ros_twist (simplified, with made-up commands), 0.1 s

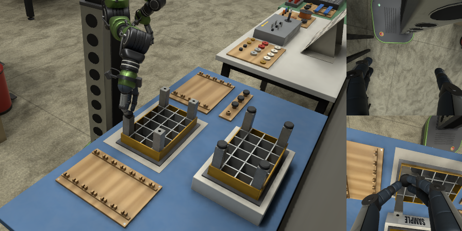R 279 -504 159, 0 0 -100, -11 99 0, 10, tips 0 -14 145, 12 14 147, -12 13 147. L -49 223 78, -10 0 -99, -99 5 10, 126, tips 0 75 145, 12 -74 147, -12 -74 147. Base. Camera 719 -1307 822, -26 76 -60, 92 39 9

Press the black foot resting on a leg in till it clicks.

right_twist: {linear: {x: 0.003, y: 0.004, z: -0.042}, angular: {x: 0.00, y: 0.00, z: 0.00}}
right_gripper: {position: 0.007}
right_thumb: {thumb_x: 0.000, thumb_y: 0.020, thumb_z: -0.015}
right_index: {index_x: 0.000, index_y: -0.009, index_z: -0.009}
right_middle: {middle_x: 0.000, middle_y: -0.013, middle_z: -0.010}
left_twist: {linear: {x: 0.000, y: 0.000, z: 0.000}, angular: {x: 0.00, y: 0.00, z: 0.00}}
left_gripper: {position: 0.126}
left_thumb: {thumb_x: 0.000, thumb_y: 0.000, thumb_z: 0.000}
left_index: {index_x: 0.000, index_y: 0.000, index_z: 0.000}
left_middle: {middle_x: 0.000, middle_y: 0.000, middle_z: 0.000}
cmd_vel: {linear: {x: 0.000, y: 0.000}, angular: {z: 0.00}}
